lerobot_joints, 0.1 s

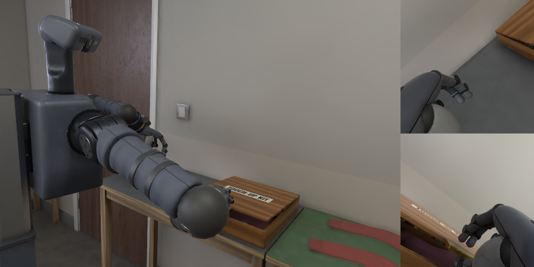R joints 12 80 -62 130 -60 -58 121, 462 -298 109, 77 4 -63, 63 4 77, 20, tips 15 29 125, 23 64 125, 6 65 126, -10 40 66, -21 39 59. L joints 89 40 -89 134 -133 90 -84, 452 81 193, 9 -7 -99, -100 -1 -9, 59, tips 15 -9 125, 24 -84 125, 7 -84 125, -10 -40 66, -21 -39 60. Torso joints 699. Base. Camera -266 -884 564, 69 69 -22, 71 -70 6
{"right_j1.pos": 12.2, "right_j2.pos": 80.0, "right_j3.pos": -62.3, "right_j4.pos": 130.5, "right_j5.pos": -59.8, "right_j6.pos": -58.3, "right_j7.pos": 120.8, "right_grip.pos": 21, "right_thumb_x.pos": 14.7, "right_thumb_y.pos": 29.5, "right_thumb_z.pos": 124.6, "right_index_x.pos": 23.5, "right_index_y.pos": 63.9, "right_index_z.pos": 125.2, "right_middle_x.pos": 6.5, "right_middle_y.pos": 64.6, "right_middle_z.pos": 125.7, "right_ring_x.pos": -9.8, "right_ring_y.pos": 40.1, "right_ring_z.pos": 66.1, "right_little_x.pos": -20.9, "right_little_y.pos": 39.3, "right_little_z.pos": 59.4, "left_j1.pos": 88.8, "left_j2.pos": 39.6, "left_j3.pos": -89.4, "left_j4.pos": 134.4, "left_j5.pos": -132.9, "left_j6.pos": 90.5, "left_j7.pos": -84.1, "left_grip.pos": 62, "left_thumb_x.pos": 14.7, "left_thumb_y.pos": -9.3, "left_thumb_z.pos": 124.7, "left_index_x.pos": 24.0, "left_index_y.pos": -83.6, "left_index_z.pos": 125.4, "left_middle_x.pos": 6.7, "left_middle_y.pos": -83.7, "left_middle_z.pos": 125.4, "left_ring_x.pos": -9.7, "left_ring_y.pos": -40.1, "left_ring_z.pos": 65.8, "left_little_x.pos": -21.3, "left_little_y.pos": -39.1, "left_little_z.pos": 59.5, "t1.pos": 699.0, "forward.pos": 0.0, "left.pos": 0.0, "turn_left.pos": 0.0}

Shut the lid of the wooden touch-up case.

{"right_j1.pos": 11.7, "right_j2.pos": 79.3, "right_j3.pos": -62.6, "right_j4.pos": 129.5, "right_j5.pos": -60.9, "right_j6.pos": -58.4, "right_j7.pos": 121.3, "right_grip.pos": 18, "right_thumb_x.pos": 14.4, "right_thumb_y.pos": 31.9, "right_thumb_z.pos": 123.8, "right_index_x.pos": 24.2, "right_index_y.pos": 63.5, "right_index_z.pos": 125.2, "right_middle_x.pos": 6.5, "right_middle_y.pos": 64.5, "right_middle_z.pos": 125.7, "right_ring_x.pos": -9.9, "right_ring_y.pos": 40.4, "right_ring_z.pos": 65.4, "right_little_x.pos": -20.6, "right_little_y.pos": 39.3, "right_little_z.pos": 59.4, "left_j1.pos": 88.8, "left_j2.pos": 39.6, "left_j3.pos": -89.4, "left_j4.pos": 134.4, "left_j5.pos": -132.9, "left_j6.pos": 90.5, "left_j7.pos": -84.1, "left_grip.pos": 62, "left_thumb_x.pos": 14.8, "left_thumb_y.pos": -9.0, "left_thumb_z.pos": 124.7, "left_index_x.pos": 24.0, "left_index_y.pos": -83.8, "left_index_z.pos": 125.4, "left_middle_x.pos": 6.7, "left_middle_y.pos": -83.9, "left_middle_z.pos": 125.5, "left_ring_x.pos": -9.7, "left_ring_y.pos": -40.1, "left_ring_z.pos": 65.9, "left_little_x.pos": -21.1, "left_little_y.pos": -38.6, "left_little_z.pos": 59.3, "t1.pos": 699.1, "forward.pos": 0.0, "left.pos": 0.0, "turn_left.pos": 0.0}
